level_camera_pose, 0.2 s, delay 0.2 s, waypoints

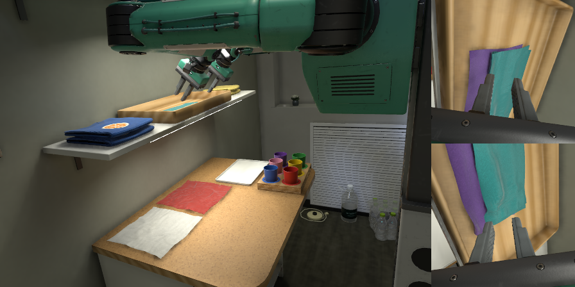R -48 130 1238, -58 75 32, -65 -66 36, 25. L -143 131 1072, -58 75 32, -66 -66 36, 25. Base. Camera 601, -3 30 95, 100 10 0
R488533559442575532435434536025 L464533518442575532434434536025 B500500500

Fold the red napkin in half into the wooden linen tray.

R489531559442575532435434536025 L465532518
